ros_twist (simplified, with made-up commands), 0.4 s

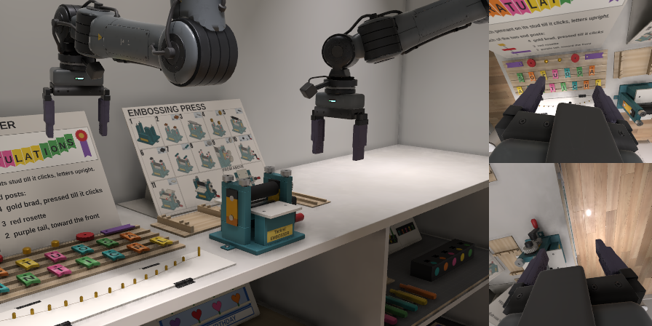R 64 -175 202, 0 0 -100, -100 -1 0, 94. L 400 246 253, 10 0 -99, -29 -96 -3, 94. Base. Camera -635 790 413, 70 -69 -20, -70 -71 1

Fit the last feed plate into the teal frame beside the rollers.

finished: true
